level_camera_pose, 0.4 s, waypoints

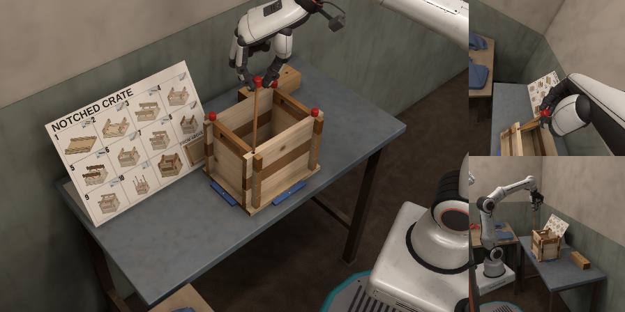R 52 695 899, -5 100 0, -100 -5 -1, 10, tips 21 51 176, 33 83 178, 8 81 178, -14 61 79, -31 60 72. Base. Camera 1925, 0 72 69, 100 0 0
R513674475495600500400495499010t500500500i500500500m500500500r500500500l500500500 B500500500

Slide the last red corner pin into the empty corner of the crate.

R513675475495600500400495499000t500509497i500494498m500497499r500500499l501500501
